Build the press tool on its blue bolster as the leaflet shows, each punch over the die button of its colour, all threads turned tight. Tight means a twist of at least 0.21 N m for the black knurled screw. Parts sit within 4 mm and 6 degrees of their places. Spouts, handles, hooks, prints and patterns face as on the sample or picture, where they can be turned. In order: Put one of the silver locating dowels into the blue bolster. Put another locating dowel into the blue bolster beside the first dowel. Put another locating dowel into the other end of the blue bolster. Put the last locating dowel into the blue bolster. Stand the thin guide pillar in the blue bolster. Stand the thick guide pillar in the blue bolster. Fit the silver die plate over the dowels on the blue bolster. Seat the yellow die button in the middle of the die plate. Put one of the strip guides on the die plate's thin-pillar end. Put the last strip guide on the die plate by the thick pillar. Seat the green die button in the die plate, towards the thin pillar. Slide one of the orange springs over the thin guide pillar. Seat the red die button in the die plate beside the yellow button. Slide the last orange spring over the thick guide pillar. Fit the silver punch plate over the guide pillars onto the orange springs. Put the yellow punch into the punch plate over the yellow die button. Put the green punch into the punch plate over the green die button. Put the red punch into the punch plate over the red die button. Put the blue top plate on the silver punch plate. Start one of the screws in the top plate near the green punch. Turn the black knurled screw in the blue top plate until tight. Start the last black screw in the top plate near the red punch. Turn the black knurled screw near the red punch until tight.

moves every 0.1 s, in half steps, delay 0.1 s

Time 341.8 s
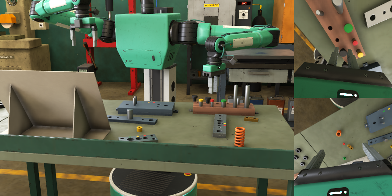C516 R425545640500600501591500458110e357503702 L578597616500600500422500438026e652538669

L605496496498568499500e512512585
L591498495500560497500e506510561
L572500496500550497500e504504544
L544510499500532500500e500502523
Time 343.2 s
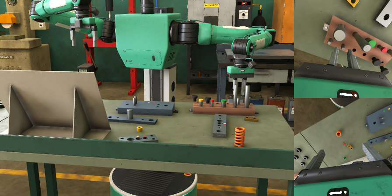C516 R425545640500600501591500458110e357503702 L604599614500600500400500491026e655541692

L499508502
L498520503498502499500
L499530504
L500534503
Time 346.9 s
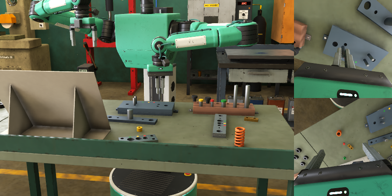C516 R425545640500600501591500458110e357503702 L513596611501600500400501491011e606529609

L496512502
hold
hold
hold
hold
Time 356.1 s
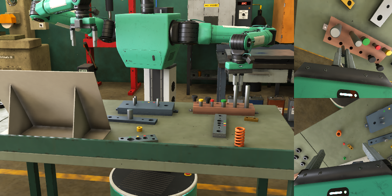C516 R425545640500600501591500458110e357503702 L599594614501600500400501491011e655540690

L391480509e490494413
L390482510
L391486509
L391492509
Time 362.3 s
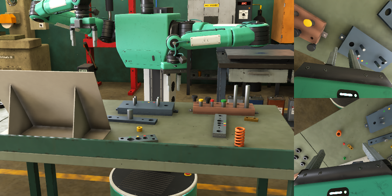C516 R425545640500600501591500458110e357503702 L533593615500600499402500479032e625531623

L599474484501482498500
L598474483501484498500
L599474481500484500500
L599476484500482500500
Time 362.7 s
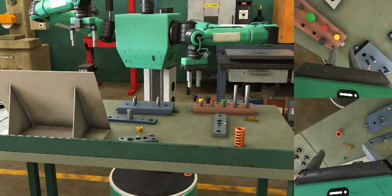C516 R425545640500600501591500458110e357503702 L555588611500600500406500466032e642533645

L599474484500482500500e532516579
L598474483501482498500e526520571
L596474481498482499500e517518559
L592476483498482499500e515514555
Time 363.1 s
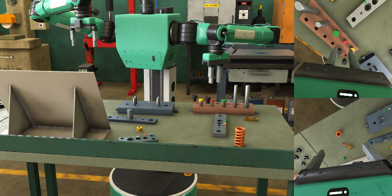C516 R425545640500600501591500458110e357503702 L577582606500600500412500453032e650537664

L578480488501486498500e510512539
L560488491501490498500
L535502494498494499500
L515510497498496499500
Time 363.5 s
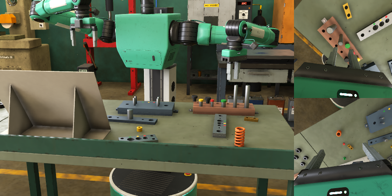C516 R425545640500600501591500458110e357503702 L595579603500600500417500444032e653540674

L504508501
hold
hold
hold
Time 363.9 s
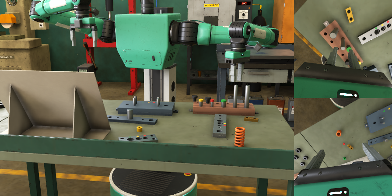C516 R425545640500600501591500458110e357503702 L597580602500600500418500442032e653540675

hold
L498498503
hold
L498498503
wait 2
L499508502
L499520502
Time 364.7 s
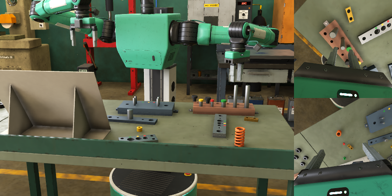C516 R425545640500600501591500458110e357503702 L596581602500600500418500442032e653540675

L500536503
L500550503
L500560503
L499558502e500502500
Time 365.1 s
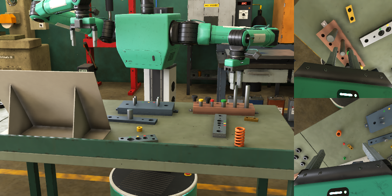C516 R425545640500600501591500458110e357503702 L597590602500600500418500443032e653539676

L499544502
L499526502
L500512503
hold
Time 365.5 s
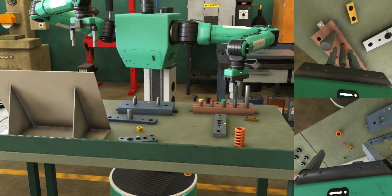C516 R425545640500600501591500458110e357503702 L597600602500600500418500443032e653539676

hold
L499496504500500500468
hold
hold
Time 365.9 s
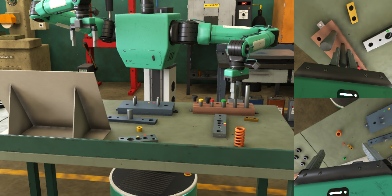C516 R425545640500600501591500458110e357503702 L597600602500600500418500443016e653539676

L499498502
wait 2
L499484502
L499468502
L498448503
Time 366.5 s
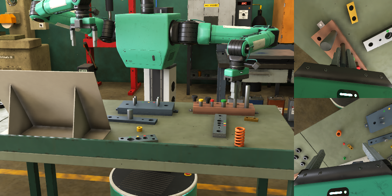C516 R425545640500600501591500458110e357503702 L597599602500600500418500443016e653539676

L495432503
L484426508
L468432508e495504473
L446454511
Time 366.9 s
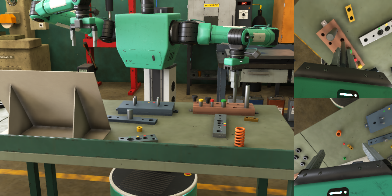C516 R425545640500600501591500458110e357503702 L595586603500600500418500443016e653539675

L426476513
L408490517
L394496518
L390496520
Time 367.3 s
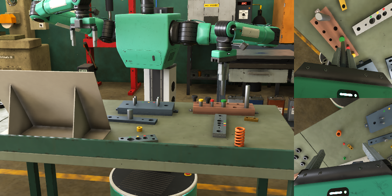C516 R425545640500600501591500458110e357503702 L580579605501600500418500442016e651537664

L390496520
L391496519
L391498519
L390498520e428470400
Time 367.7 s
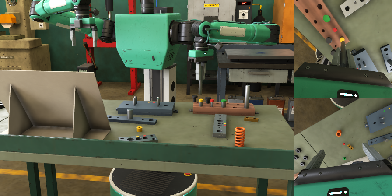C516 R425545640500600501591500458110e357503702 L556579609501600500418501442016e641533644

L390496520
L390494520
L390496520
L391496519
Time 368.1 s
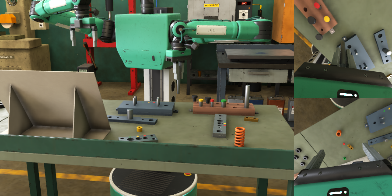C516 R425545640500600501591500458110e357503702 L532579613501600500418501442016e624527622

L391496519e390478426
L390498520e384480434
L390496520e381482445
L393496520e381488455
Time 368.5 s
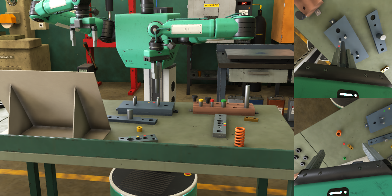C516 R425545640500600501591500458110e357503702 L507579617501600500418501442016e599522606

L396496520e386490464
L408498517e397490475
L425502515
L447520509
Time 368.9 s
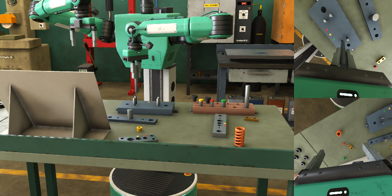C516 R425545640500600501591500458110e357503702 L485580621501600500418501442016e574519598

L465538506
L483540502
L496530502
L502514501
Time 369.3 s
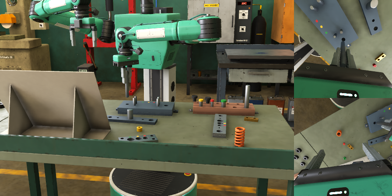C516 R425545640500600501591500458110e357503702 L476587622501600500418501442016e564523596

hold
hold
hold
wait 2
L502498501
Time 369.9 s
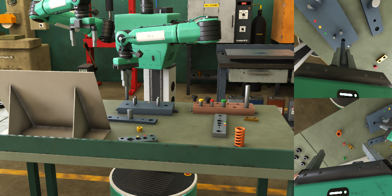C516 R425545640500600501591500458110e357503702 L476589622500600500418500442016e564524596

L503498502
hold
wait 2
L501508498
L501518498
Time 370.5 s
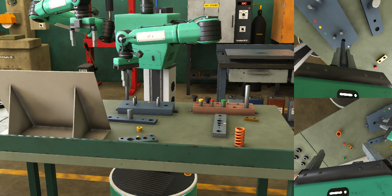C516 R425545640500600501591500458110e357503702 L476589622500600500418500442016e565524596

L501522498
L503520500498500499500
L502518501
L502516501
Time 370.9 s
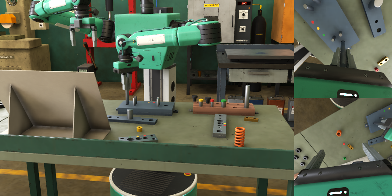C516 R425545640500600501591500458110e357503702 L476594622501600500418500443016e564527595

L502518501
L502528501
L503534500500500500500
L503540500
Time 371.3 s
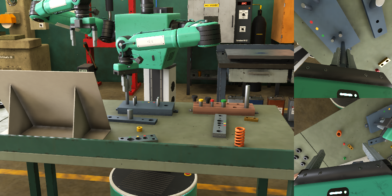C516 R425545641500600500591500458110e357503702 L476596622501600499418500443016e564528595

L503542500e498518499
L503540500
L503534500
hold
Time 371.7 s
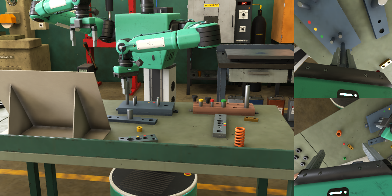C516 R425545640500600501591500458110e357503702 L476598622500600499418500443016e564529595

hold
L503524500
L503514500
L503508500
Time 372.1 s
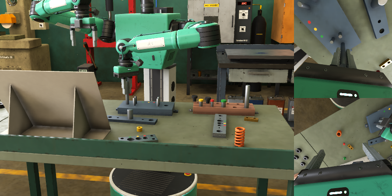C516 R425545640500600501591500458110e357503702 L476598622501600499418500443016e564529595

L504502501500500500510
L504500501500500500509
hold
L500498503
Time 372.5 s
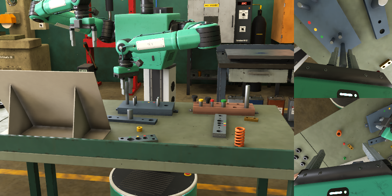C516 R425545640500600501591500458110e357503702 L476599621501600500418500443025e564529595

L500498503
hold
hold
L502486501
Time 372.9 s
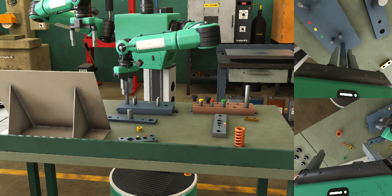C516 R425545640500600501591500458110e357503702 L476599622501600499418500443025e564529595

L502468501
L500442503
L502424504e508460503
L514428501e518458506
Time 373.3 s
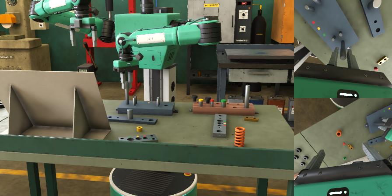C516 R425545640500600501591500458110e357503702 L476589622501600499418500443025e564526595

L532446498
L563470491
L588490488500500500511
L605496486
